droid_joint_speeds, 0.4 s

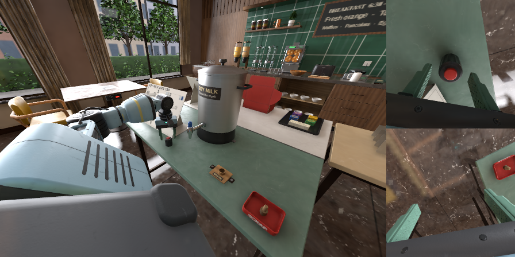R joints 154 27 -83 93 -59 108 -108, 448 -112 355, 0 0 -100, 0 100 0, 110. L joints -19 82 54 85 84 -92 61, 366 677 56, 0 1 -100, -95 30 1, 63. Torso joints 331. Camera 184 78 475, 43 74 -51, 86 -50 0

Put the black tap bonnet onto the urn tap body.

[0.00, 0.00, 0.00, 0.00, 0.00, 0.00, 0.00, 0.00, -0.07, 0.02, -0.22, -0.03, 0.05, 0.28, 0.00, 0.43, 0.000]
